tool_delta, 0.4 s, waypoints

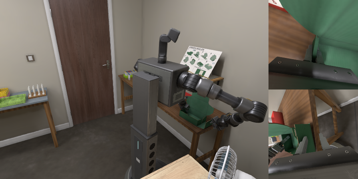R 694 874 1158, 3 72 70, 43 62 -66, 40. L 545 898 1442, 46 83 31, 56 0 -83, 9. Base. Camera 928, 0 41 91, 100 1 0

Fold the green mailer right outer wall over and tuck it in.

R501478505512516505501 L497501505500503500499 B500500500
